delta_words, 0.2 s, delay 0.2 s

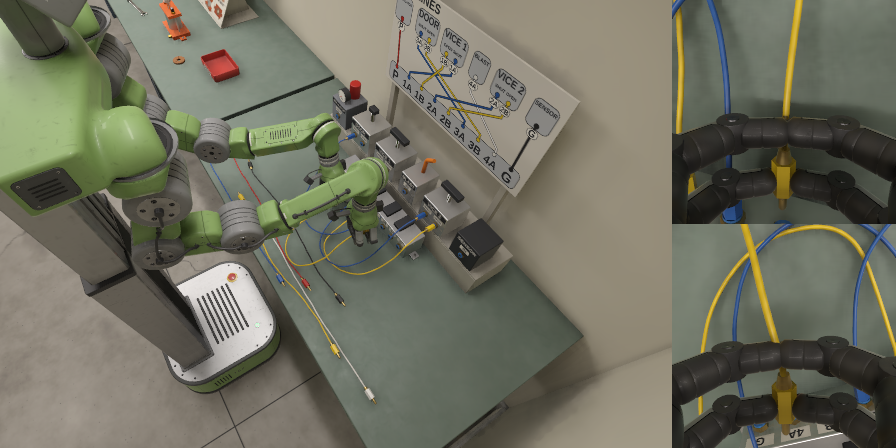R 83 936 563, 0 100 0, -29 0 96, 0, tips 18 -6 129, 18 4 129, -18 12 129, -18 -12 130. L 22 1016 734, 16 95 -26, -51 31 80, 0, tips 19 7 126, 18 -4 126, -18 -12 131, -18 12 131. Base. Camera 1049, 2 84 54, 100 -2 0

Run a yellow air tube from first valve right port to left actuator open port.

R left 1 up 1 tipaway 0t501517487i500475479m500473480r500527479 L right 1 down 2 away 2 tipaway 0 open 8t500506503i500493503m500504498r500496498 B500500500
